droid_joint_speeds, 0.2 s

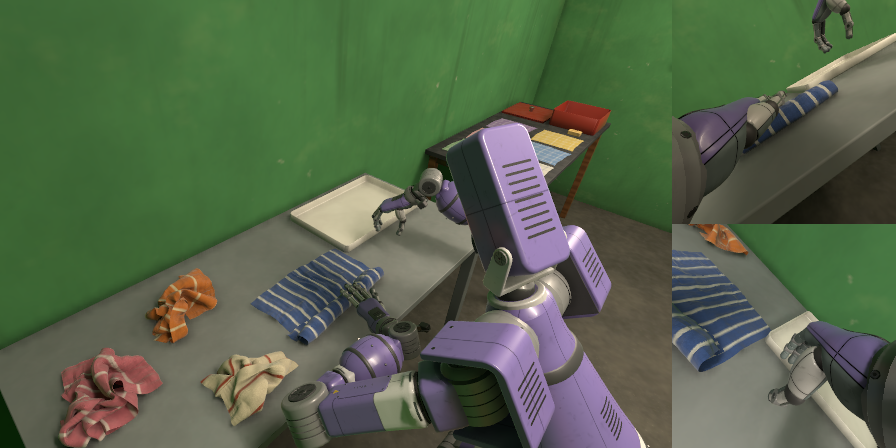R joints 78 54 -26 98 65 -82 4, 575 -305 953, 0 0 -100, 94 35 0, 54, tips 15 12 124, 21 81 125, 4 81 125, -12 81 122. L joints 86 34 -97 132 -14 -80 94, 441 -32 841, 42 -26 -87, -86 20 -48, 29, tips 55 -104 74, 27 -143 97, 5 -153 102, -17 -145 97. Torso joints 371. Base. Camera 5 653 1702, 53 -64 -56, -75 -66 5

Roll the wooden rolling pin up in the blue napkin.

[0.00, 0.00, 0.00, 0.00, 0.00, 0.00, 0.00, 0.44, 0.000, 0.000, 0.000, 0.000, 0.000, 0.000, 0.000, 0.000, 0.000, 0.000, 0.000, 0.000, -0.08, 0.00, -0.04, -0.07, -0.11, 0.06, 0.04, 0.69, 0.000, 0.000, 0.000, 0.000, 0.000, 0.000, 0.000, 0.000, 0.000, 0.000, 0.000, 0.000, 0.000, 0.000, 0.000, 0.00]
